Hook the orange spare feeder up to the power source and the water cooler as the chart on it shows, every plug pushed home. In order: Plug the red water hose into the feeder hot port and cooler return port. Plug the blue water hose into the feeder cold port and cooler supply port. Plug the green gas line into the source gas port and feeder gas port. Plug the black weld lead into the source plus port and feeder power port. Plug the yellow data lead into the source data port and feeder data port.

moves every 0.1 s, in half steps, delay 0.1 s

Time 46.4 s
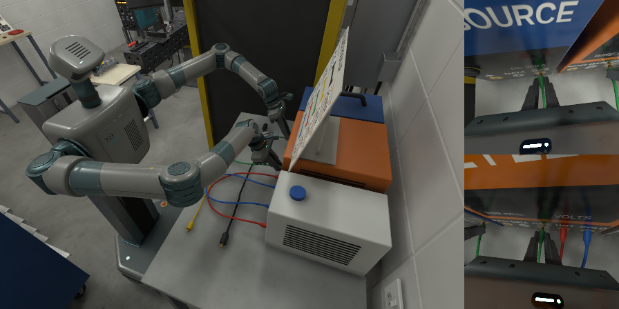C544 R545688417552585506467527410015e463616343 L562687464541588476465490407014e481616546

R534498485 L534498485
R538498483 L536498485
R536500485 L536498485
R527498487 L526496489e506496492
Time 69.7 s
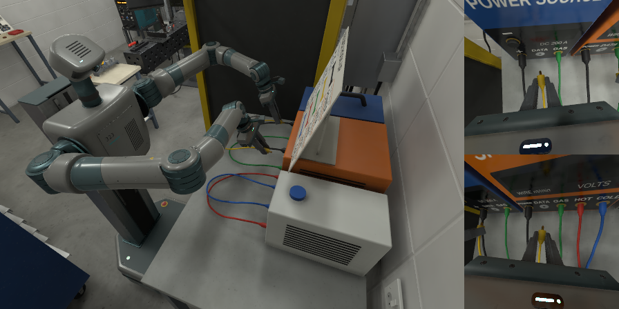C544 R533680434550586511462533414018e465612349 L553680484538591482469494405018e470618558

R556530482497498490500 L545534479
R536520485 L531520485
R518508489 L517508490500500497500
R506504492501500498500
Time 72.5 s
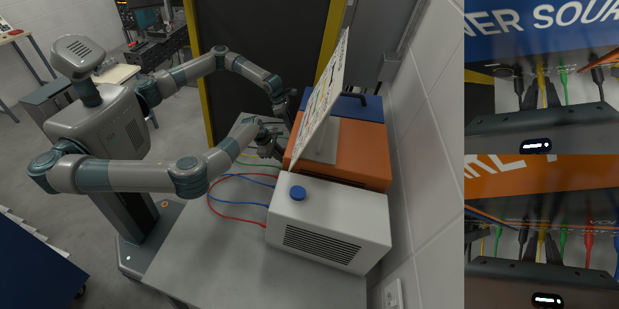C544 R552689429556582512467535412018e466620351 L570689477542588478465494407018e479619550

hold
hold
hold
L496496499
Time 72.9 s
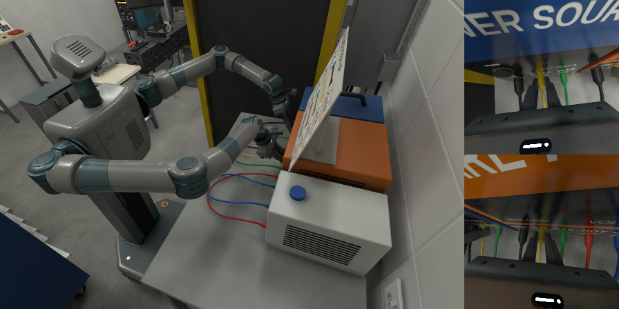C544 R552689429556582512467535412018e466620352 L570689477542588478465494407018e479619550

hold
hold
hold
R496496499500500500514 L496496499500500500514
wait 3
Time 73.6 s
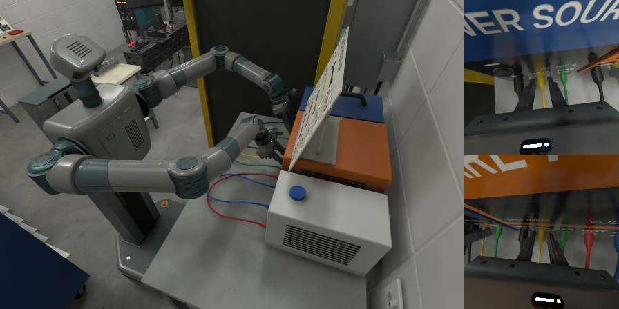C544 R552688429555582512467535412032e466620352 L569689477542588478465493407032e479619550

hold
R490490497 L492488501
R478476496 L481472506
R462454494499502502500 L467450511
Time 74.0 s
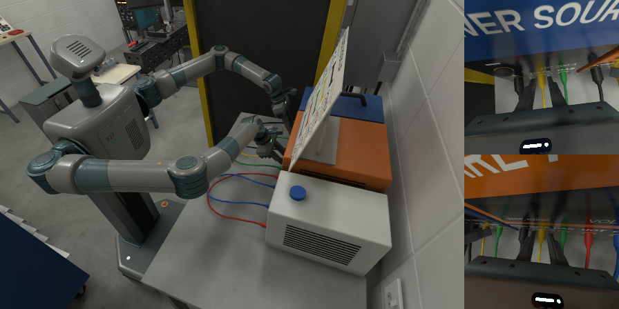C544 R551688429555582512467535412032e466620352 L569688478542588478465493407032e479619550

R448436493497502500504 L455430517500500500504
R432422497493500502500 L441420519
R417418501488500506536 L427414518503500500540
R407420508481500508500 L411420516506500499500
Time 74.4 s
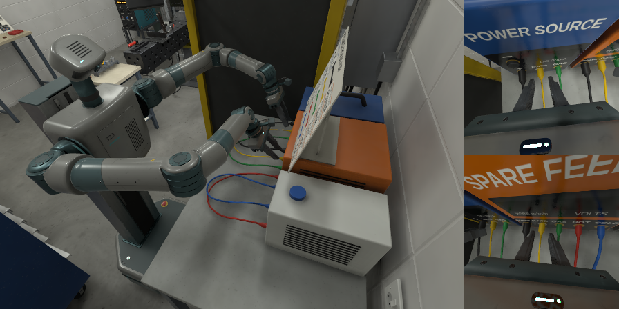C544 R542676429555583510467533412051e465612347 L561676481542588478465493406051e473617555

R402426514477500511540 L402426514506500499540
R407436518477500511538 L406438512506502499538
R418446516480500510526 L418448509504502501526
R436460512483500510500 L436462505
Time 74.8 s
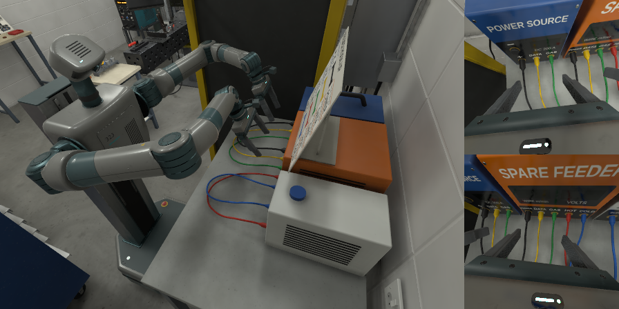C544 R525664431551586499465519408125e463598351 L544663483543588481465497406125e465616562

R454470508487500508500 L454472501502500501500
R472482504492500504500 L472484501
hold
hold
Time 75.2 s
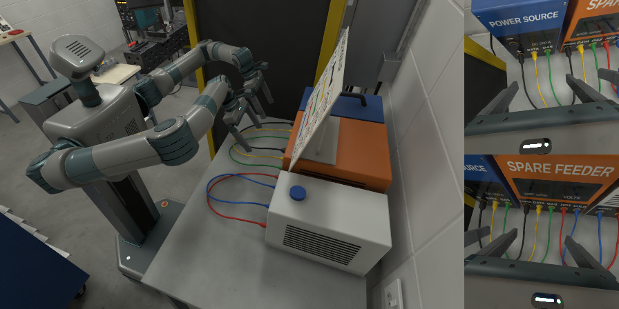C544 R518659433547588493465511407128e461591356 L537659484543588482465498406128e461616565

R496498499 L497496498
hold
hold
hold
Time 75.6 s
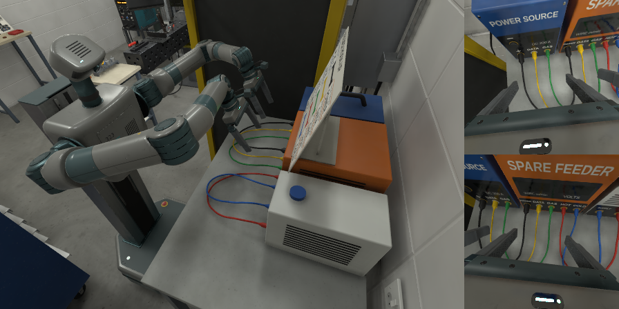C544 R518659433547588492465511407128e461591357 L537659484543588482465498406128e461616565

hold
L497498498
hold
hold
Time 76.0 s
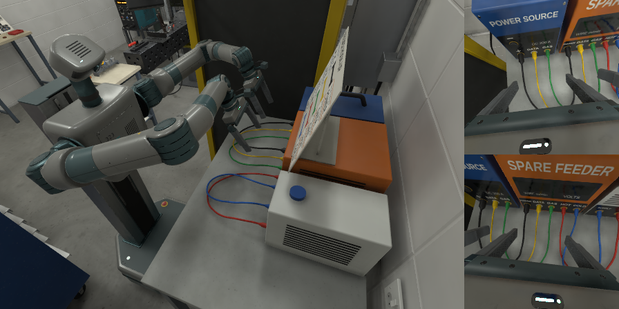C544 R518659433547588492465511407128e461591357 L537659484543588482465498406128e461616565

done
